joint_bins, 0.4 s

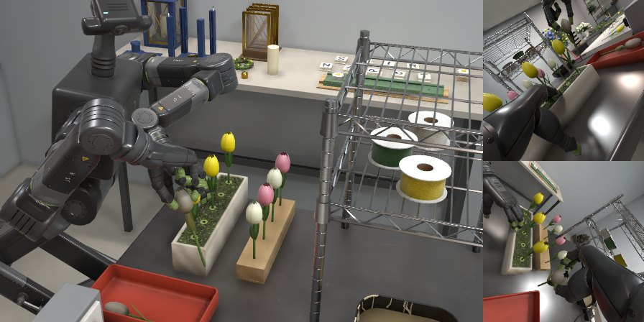R joints -31 90 90 79 111 -102 -48, 372 -556 226, 25 -6 -97, 68 72 14, 25, tips 15 26 124, 24 66 125, 6 65 125, -10 42 56, -22 42 51. L joints 111 -21 -92 104 33 -78 94, 322 -311 54, 34 -31 -89, -65 61 -46, 96, tips 15 12 123, 21 -108 123, 3 -107 125, -13 -107 122, -28 -104 102. Torso joints 181. Camera 577 -1494 840, -9 87 -49, 99 10 0

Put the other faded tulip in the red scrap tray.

116 98 146 143 138 128 75 27 128 128 128 128 128 128 128 128 128 128 128 128 128 128 128 128 128 128 128 128 128 128 255 128 128 128 128 128 128 129 127 128 128 128 128 128 128 128 128
